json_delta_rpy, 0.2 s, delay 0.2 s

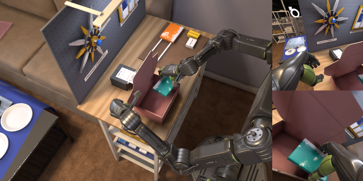R 517 -37 113, 0 -8 -100, 100 -9 0, 87, tips 15 -4 125, 21 98 126, 4 97 126, -13 97 122, -28 95 107. L 603 249 219, 5 -55 -84, -100 -6 -2, 30, tips 15 -24 125, 21 -70 125, 4 -69 125, -12 -70 122, -27 -72 109. Base. Camera 212 681 1222, 32 -44 -84, -86 -51 -6

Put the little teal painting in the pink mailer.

{"right": {"position": {"x": 6.6, "y": 19.6, "z": -3.2}, "rotation": {"roll": -0.1, "pitch": 0.4, "yaw": 2.5}, "grip": 0.75}, "left": {"position": {"x": 0.1, "y": 0.4, "z": -0.2}, "grip": 0.31}}
